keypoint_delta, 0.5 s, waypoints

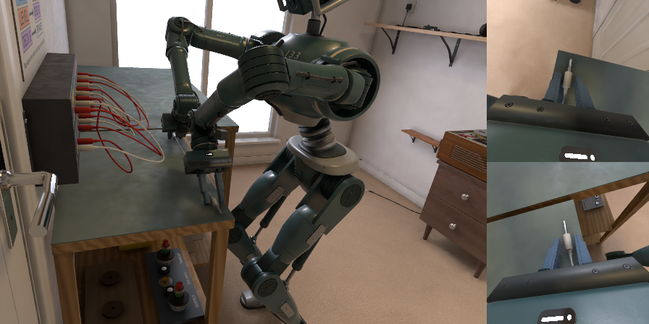R -191 432 1136, -25 71 65, 93 0 36, 26. L -25 432 731, 27 71 -65, -92 0 -38, 26. Base. Camera 448, 4 41 91, 99 -11 0

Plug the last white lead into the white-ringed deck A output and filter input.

R500501500524500509476500491 L500502500524500510476500490 B500500500
